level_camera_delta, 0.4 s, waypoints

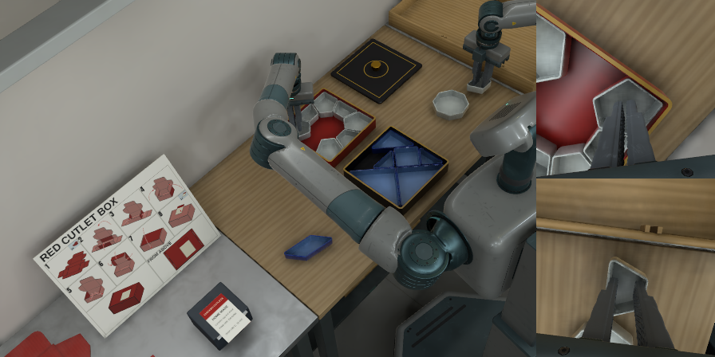R 435 1505 1396, -1 100 0, 68 0 -74, 21. L -139 1493 1282, 0 100 0, -100 0 1, 5. Base. Camera 2419, -12 80 59, 99 15 0

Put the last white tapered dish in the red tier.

R447437482501481500504 L504448428501519500503 B500500500
